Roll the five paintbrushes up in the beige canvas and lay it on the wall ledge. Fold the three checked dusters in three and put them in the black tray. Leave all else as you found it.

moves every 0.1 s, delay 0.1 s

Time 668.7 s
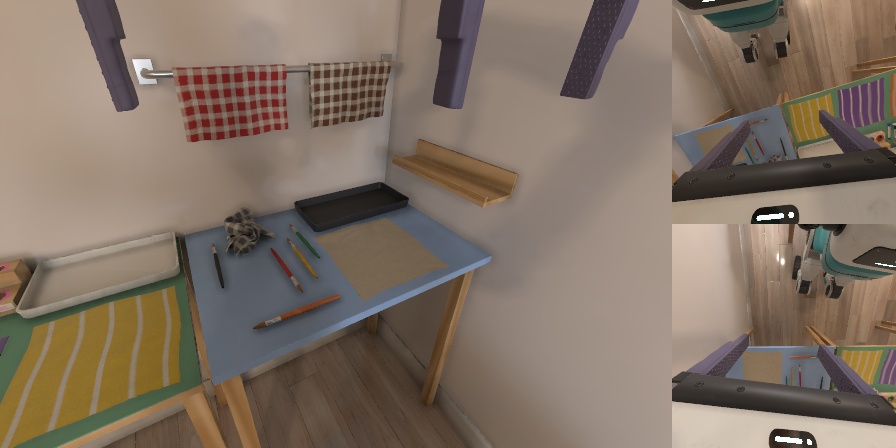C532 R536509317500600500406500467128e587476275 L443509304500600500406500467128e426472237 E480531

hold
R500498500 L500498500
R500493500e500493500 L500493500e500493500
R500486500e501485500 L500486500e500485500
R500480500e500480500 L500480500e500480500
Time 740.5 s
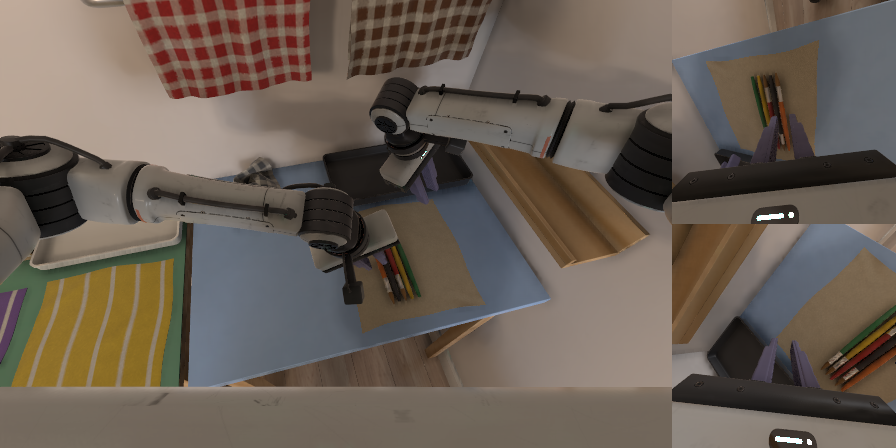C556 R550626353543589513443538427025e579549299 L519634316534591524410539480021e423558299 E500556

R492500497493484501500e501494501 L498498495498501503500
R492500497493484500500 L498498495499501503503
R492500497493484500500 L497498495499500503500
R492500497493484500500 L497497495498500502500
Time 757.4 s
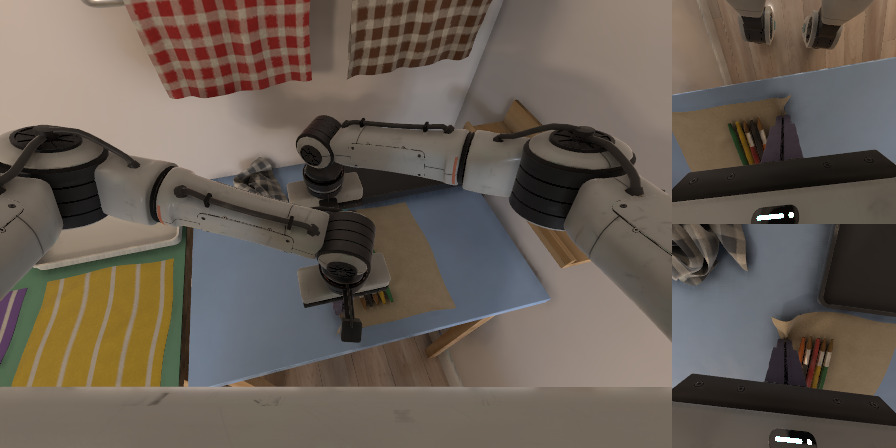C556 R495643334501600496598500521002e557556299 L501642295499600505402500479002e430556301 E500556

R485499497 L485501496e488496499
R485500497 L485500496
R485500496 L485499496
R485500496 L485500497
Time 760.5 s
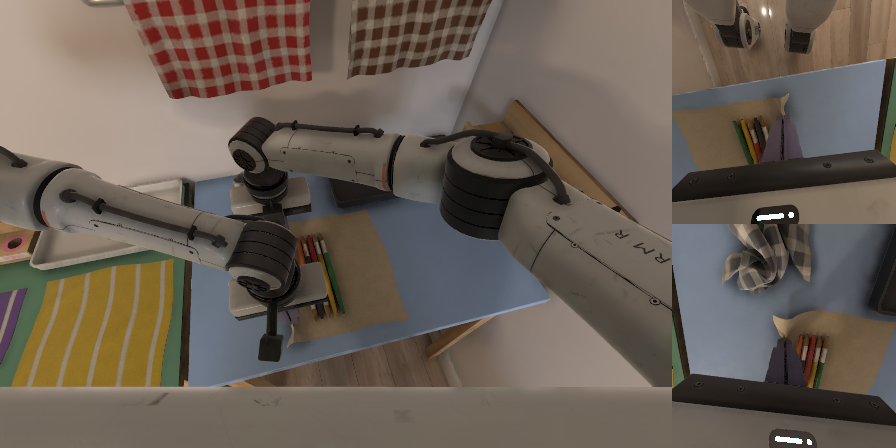C556 R472639328500600497598501521002e537555297 L479639290499600505402500479002e409550296 E500556

R503496501499499503500 L503496501499500502500
R503497501499499503500 L504496501499500503500
R503497501499500502500 L503496501499500503500
R504496501500501502500 L503496500499500503500
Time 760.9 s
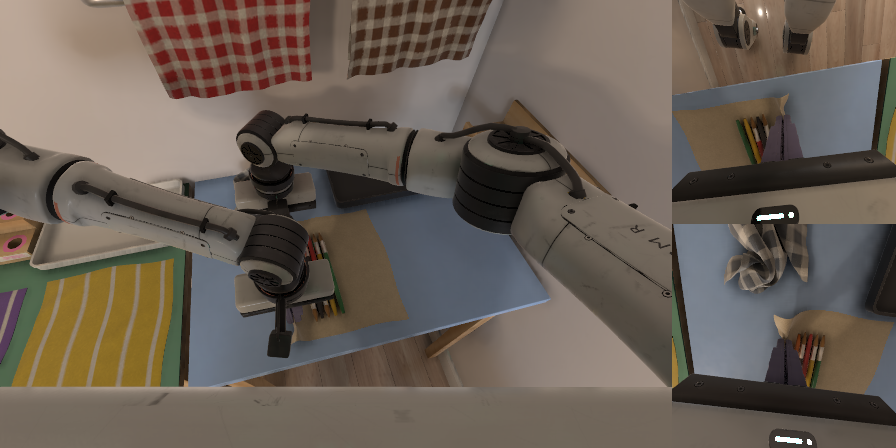C556 R473637329496600496598504522002e541555298 L480637290495600504402496479002e412549298 E500556

R504496501500500503500 L504497501499500503500
R503497501499500504500 L504497501499500503500
R504498501499500503500 L504497501500500503500
R504498501499500503500 L504498501500500503500
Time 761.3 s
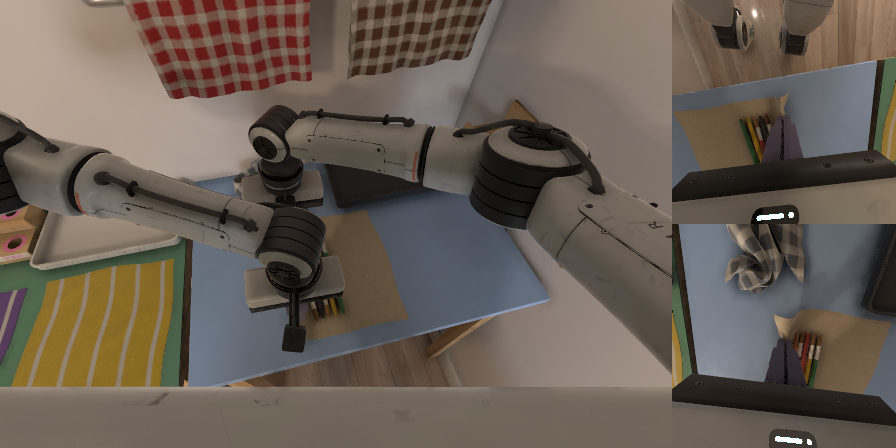C556 R475635329492600495597509521002e546555299 L482635291490599503403491479002e417549300 E500556

R504497501499500504500 L504498501499500504500
R505498501499500504500 L504498501499500504500
R505498501499500504500 L505498501499500504500
R505498501499500504500 L505498501499500504500
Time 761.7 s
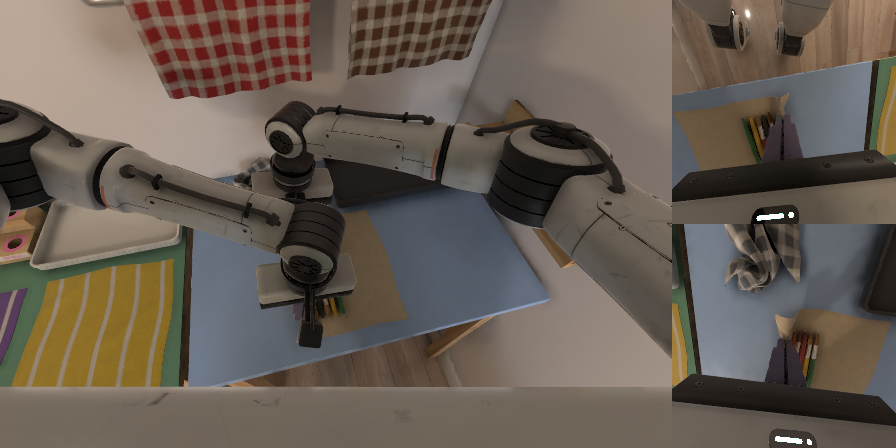C556 R477634329487599494597514521002e552555299 L484634291485599502403485479002e422548301 E500556

R504499501499500504500 L505498501499500504500
R504499501499500504500 L505499501499500503500
R504499501499500503500 L504499501499500503500
R505500502499500503500 L504500501499500503500
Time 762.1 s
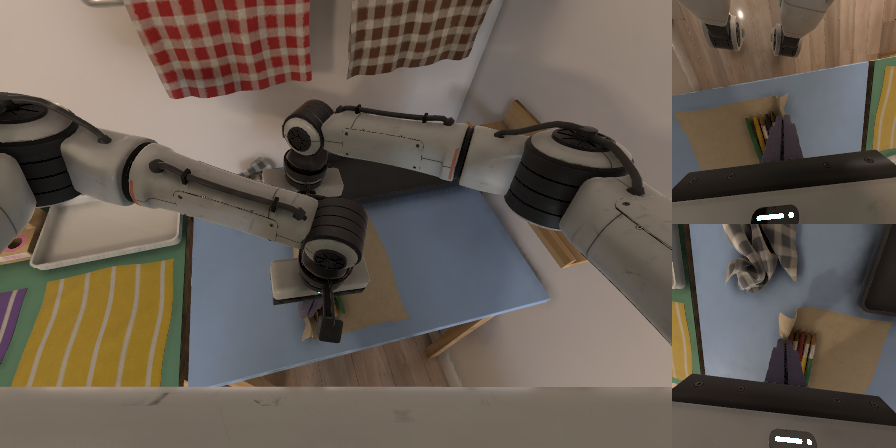C556 R479634330481598492596521521002e557557299 L486634291479598500404479479002e428548302 E500556

R505500501499500503500 L505500501499500504500
R505501501499500504500 L504501501499500504500
R504501501499500504500 L504501501499500503500
R504501501499500503500 L504501501500500503500
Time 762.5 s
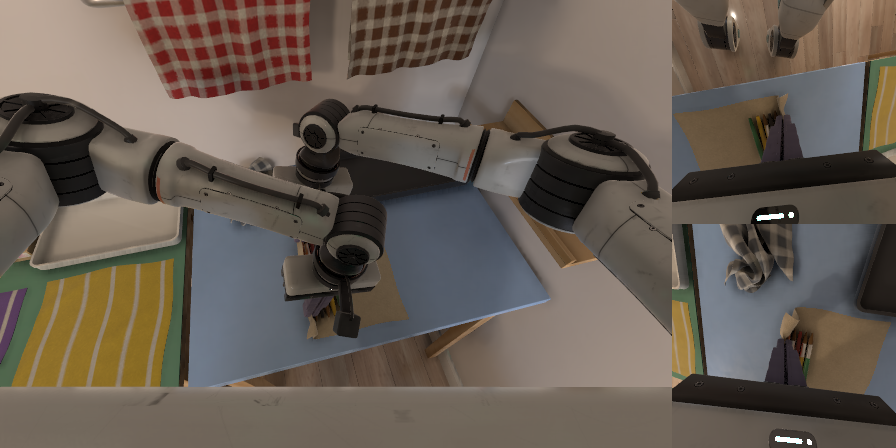C556 R481634330476597491594526520002e562558299 L488634292473596499406474480002e434549303 E500556

R503500501499500503500 L504500501500500503500
R504500501 L503500500499500502500
R503500501500500502500 L503501500499500502500
hold
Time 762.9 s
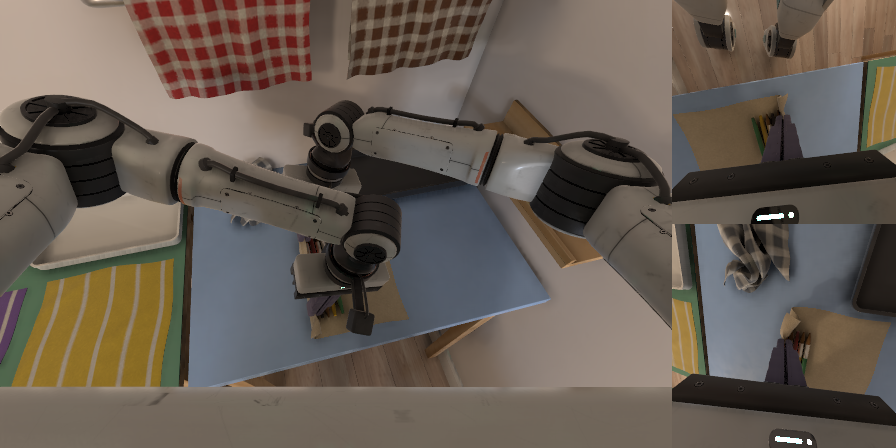C556 R483634331472595490593530520002e565559298 L489634292470595498407470480002e438549303 E500556

hold
hold
hold
hold
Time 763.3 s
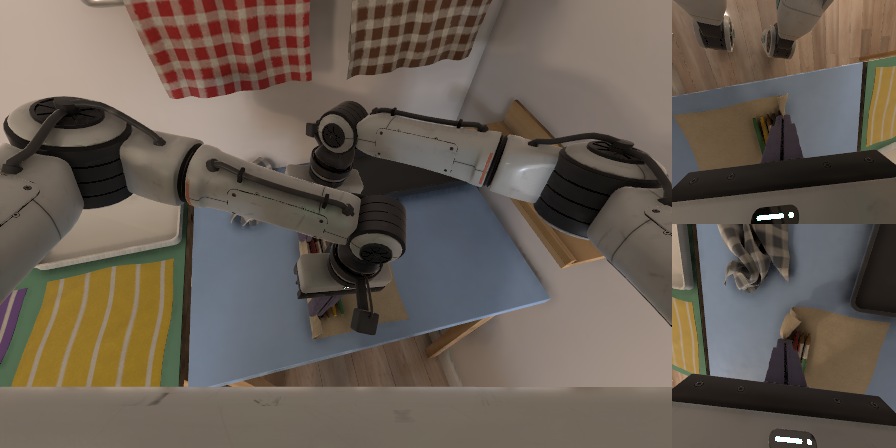C556 R483634331470595490593531520002e566559298 L490634292468595498407469480002e439550303 E500556

L501500501
R501500500
R502501500 L502500501
R503501501499500501500 L503500501
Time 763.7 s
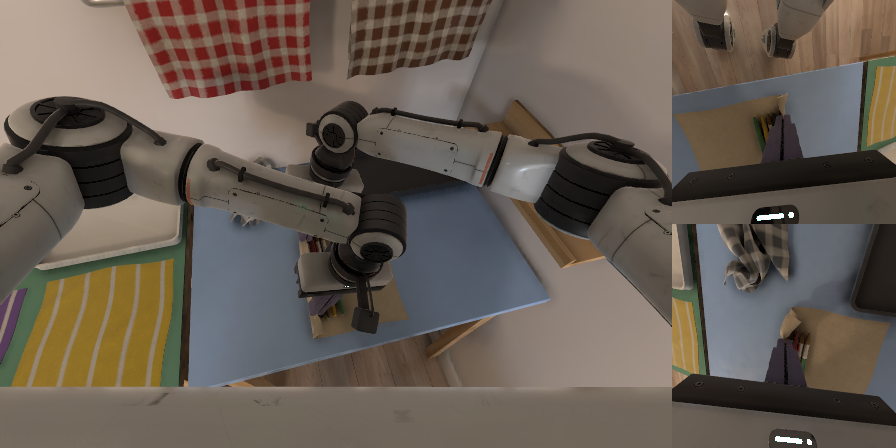C556 R483634331471595490593531520002e566559298 L490634293468595498407469480002e440550303 E500556

R503501501 L504500501500500501500
R504500501 L504500501
R504500501 L505501501500500501500
R503501501500500501500 L505501501
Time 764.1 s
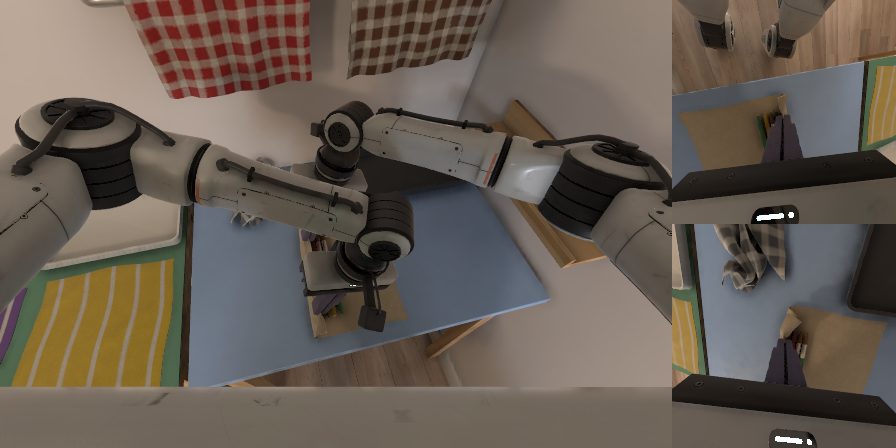C556 R485634331470595489593532520002e567560298 L492634293467595498408468480002e442550303 E500556

R503501501 L504500501500500501500
R504501501500500501500 L504500501
R504501501 L505501501
R504501501 L505501502
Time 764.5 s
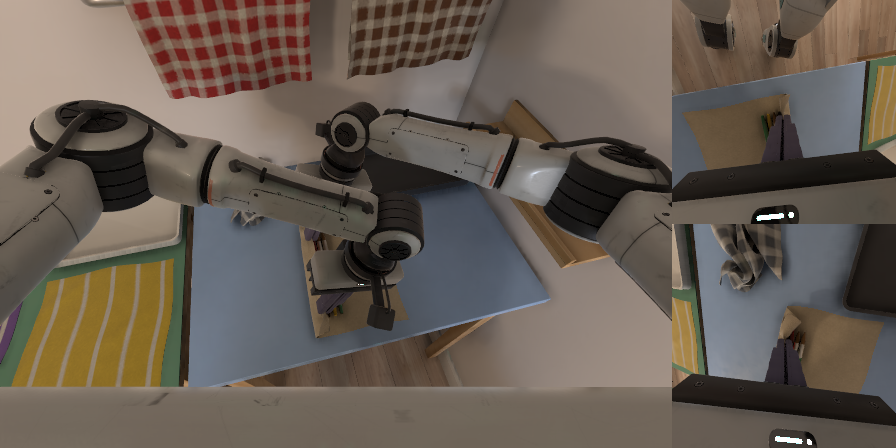C556 R486635332468594489592533520002e569560297 L494634293466594497408467480002e444550302 E500556

R504500501499500501500 L505501502500500501500
R504501501e503497501 L505501501
R504502501500500500500e502497501 L505501501
R504501501 L505501501
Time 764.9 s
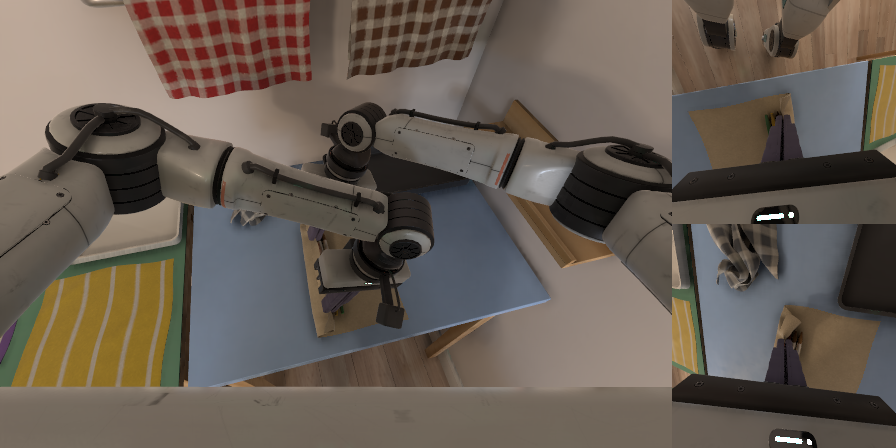C556 R488635332467594488592534519002e570560297 L496635294465594497408466480002e447551302 E500556

R504501501 L505501501
R504501501 L505502502
R504501501 L505502501
R503501501 L504501501
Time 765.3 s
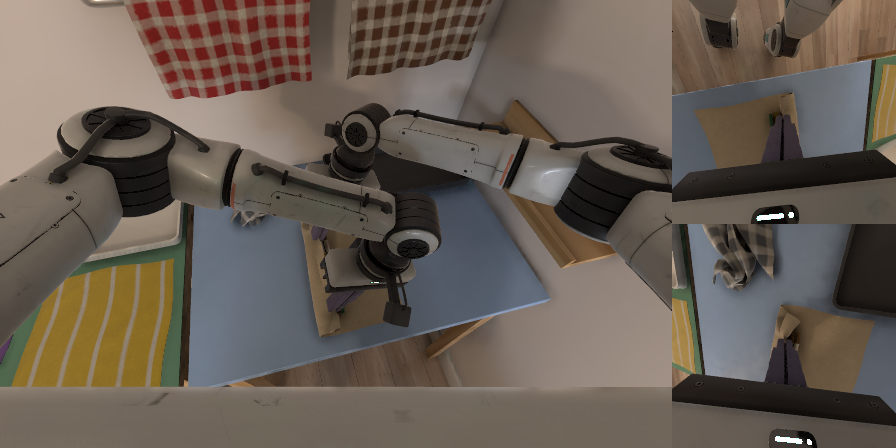C556 R490636333468594488592534520002e572560297 L498636295465594497408466480002e449551301 E500556

R502501500
R501501500 L501500500
L501500500
hold
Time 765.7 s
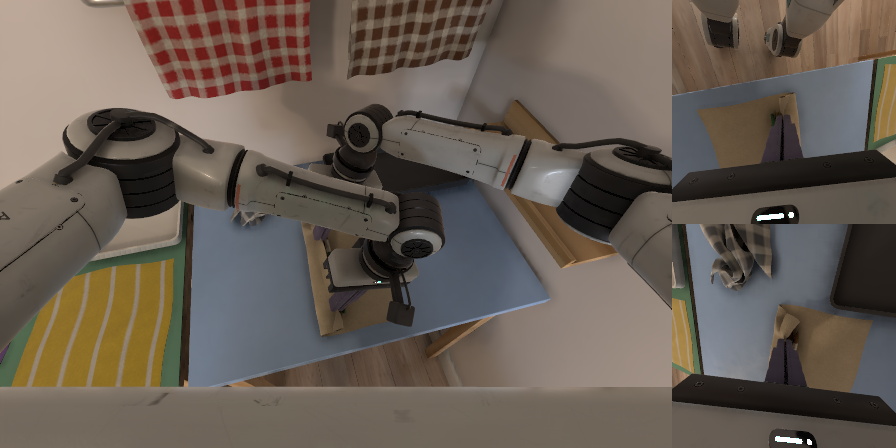C556 R491636333468594488592534520002e572560297 L499636295466594498408466480002e450552301 E500556

hold
R501500500 L501501500
hold
R503500501 L502500500
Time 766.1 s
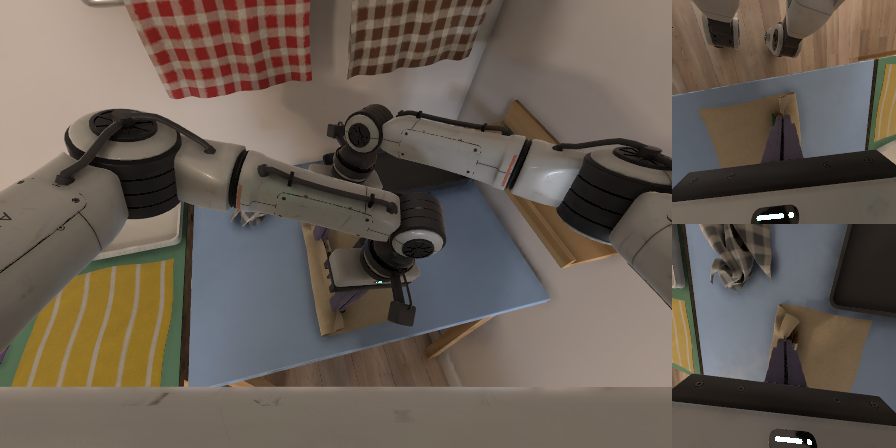C556 R491636333468594488592534520002e573560297 L500636295466594497408466480002e451552301 E500556

R504500501 L503500501500500499500
R504500501500500499500 L504501501
R504501501 L505501501
R505501502 L505501501
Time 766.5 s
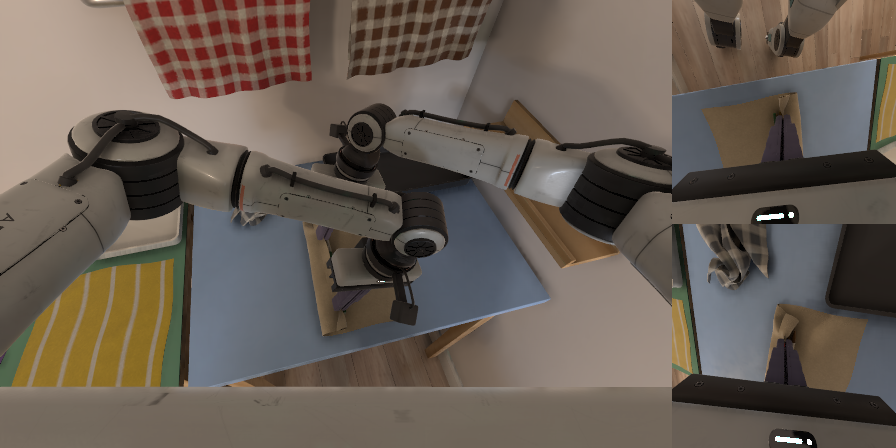C556 R492636333468594488592533520002e573560297 L501636295466594497408467480002e451552301 E500556

R505500501 L505500501500500499500
R504500501501500500500 L505500501e503497500
R504501501501500499500 L504501501
R505501501 L504501501500500499500
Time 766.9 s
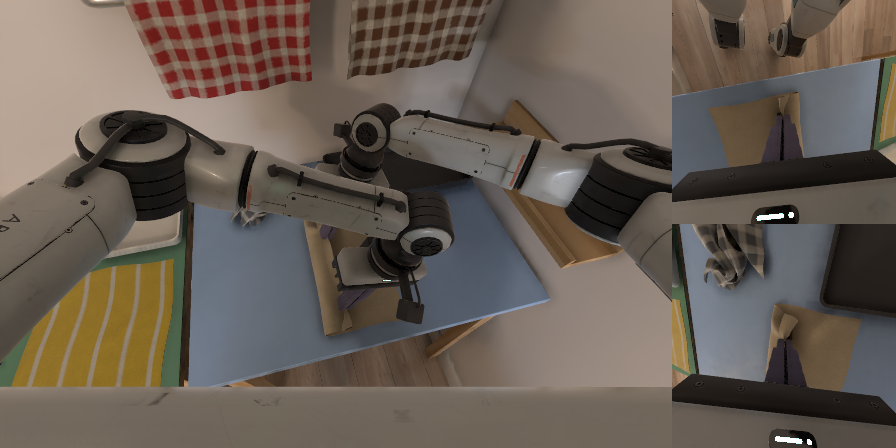C556 R494636334469594489592533520002e575560297 L503636296467594497408467480002e453552301 E500556

R505501502500500499500 L505501501
R505501502500500499500 L505501502501500499500
R505501501 L505501501501500499500
R505501501501500499500 L504501501
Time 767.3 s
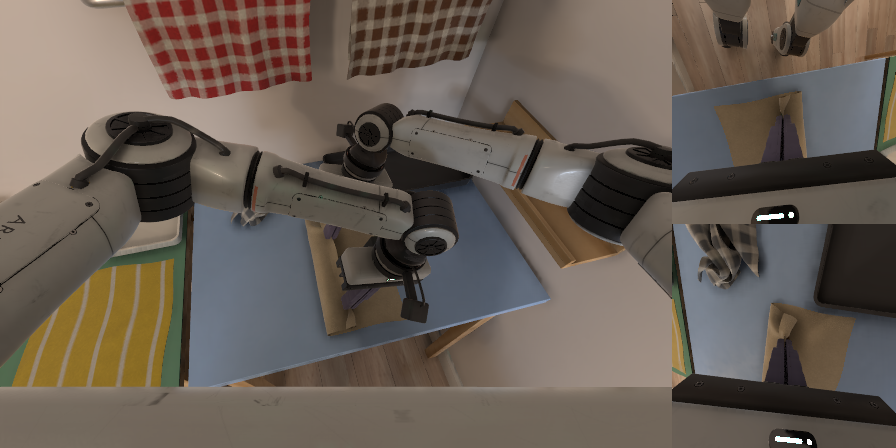C556 R497637334470595489593531520002e575560296 L505637296469595498407469480002e454552300 E500556

R505501501 L504501501500500499500
R504501502500500499500 L504501501
R503501501500500499500 L504501501500500499500
R502500500500500499500 L503501501
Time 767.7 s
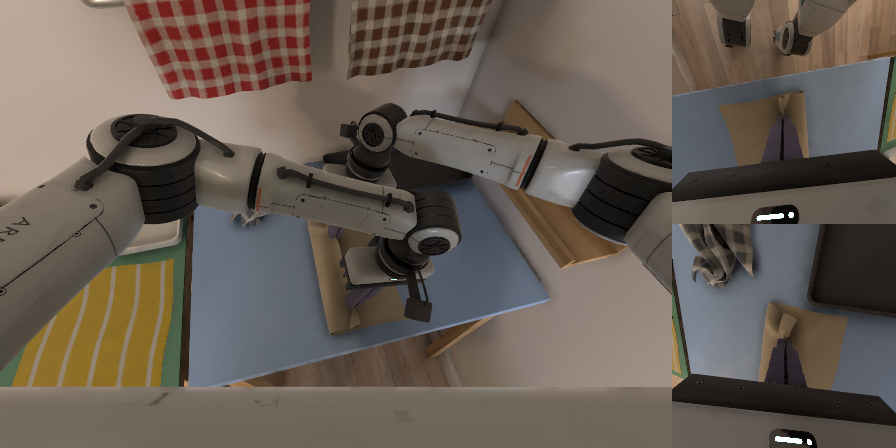C556 R498638335471595490593530520002e576560296 L507637297470595498407470480002e455552300 E500556

hold
L501500500
hold
hold
hold
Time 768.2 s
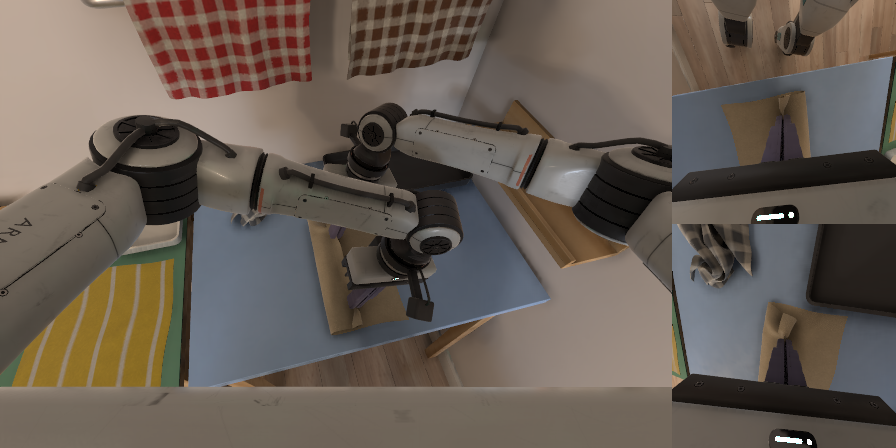C556 R499638335472596490593529520002e576560296 L508638297470595498407470480002e456553300 E500556

hold
R500500501500500500506
R501500501
R501499500500500500513
R501499500
R501498501501500500507
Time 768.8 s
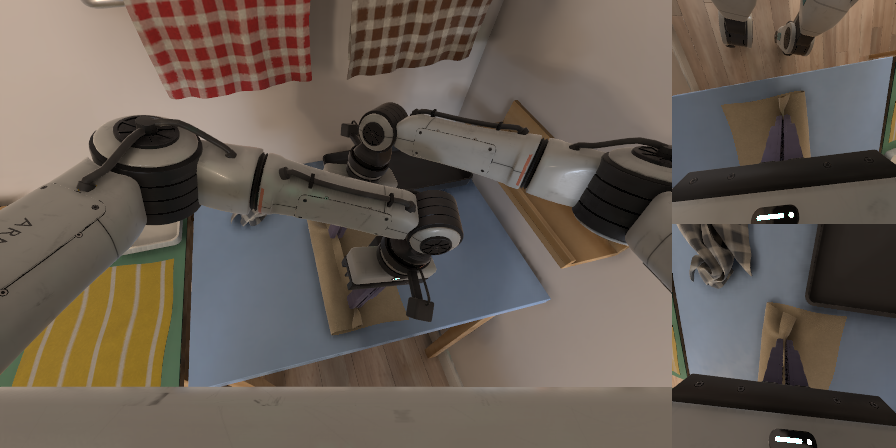C556 R499637335472596490593529520015e576560296 L508638297470595498407470480002e456553300 E500556

R501498501
R502497500500500500504
R503495500
R504494501500500500505
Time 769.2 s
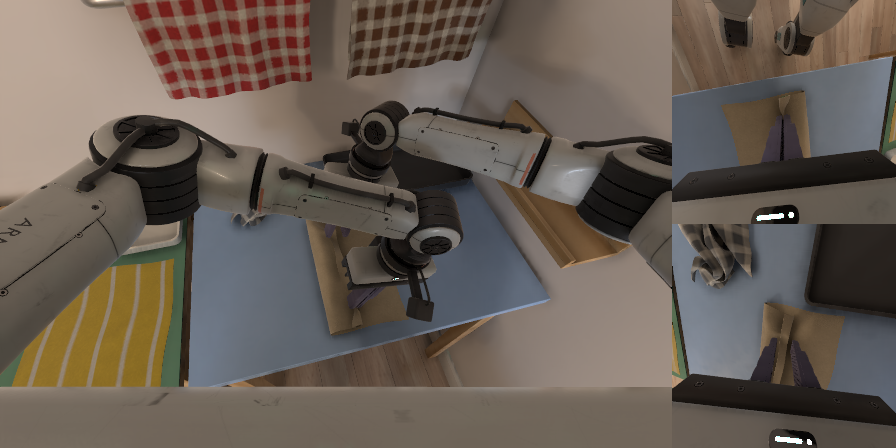C556 R500636335472596490593529520026e577559296 L508638297470595498407470480002e456553300 E500556

R504493501
R504492501500500500504
R504491501
R505492501500500500505
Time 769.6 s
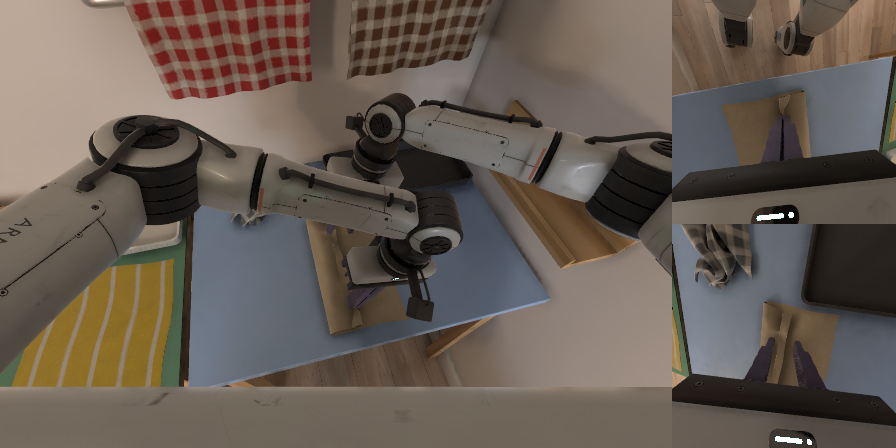C556 R502633335472596491593529520035e579558296 L508638297470595498407470480002e456553300 E500556

R505493501
R504494501
R502495501
R501497500
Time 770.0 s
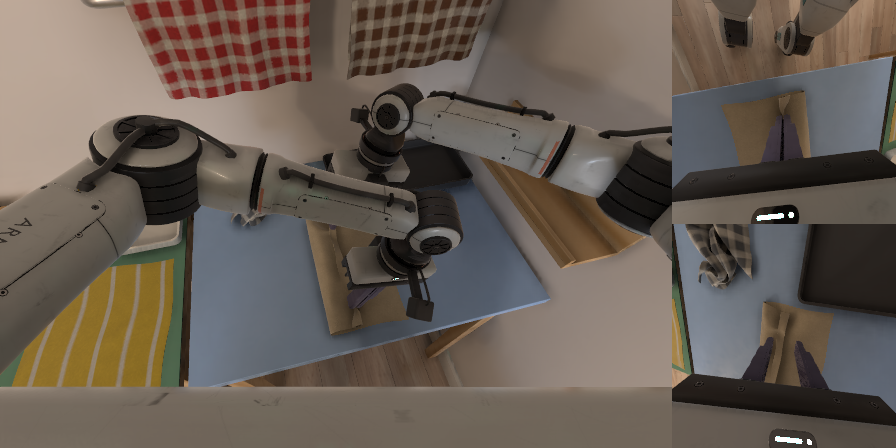C556 R504630336472596491594529520040e581556296 L508638297470595498407470480002e456553300 E500556

hold
hold
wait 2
L500500500500500499510
L500500500500500499507
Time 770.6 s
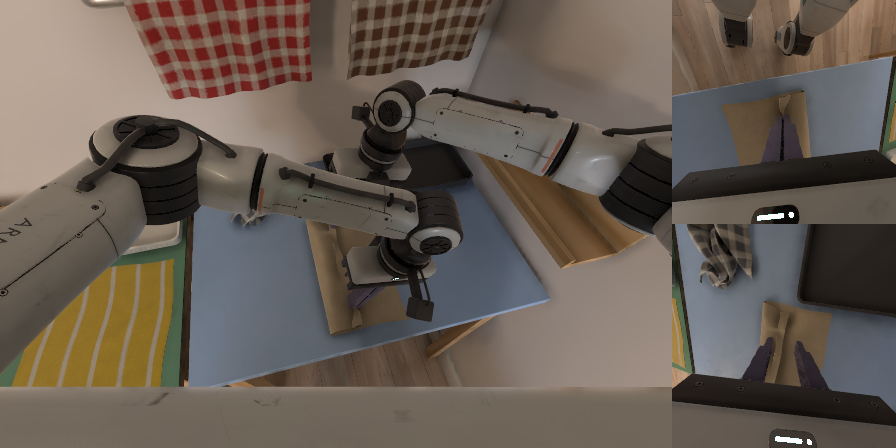C556 R504629336472596491594529520040e581556296 L508638297470595498407470480002e456553300 E500556

L500499500500500500513
L501499500
L501499500501500500517
L501498500
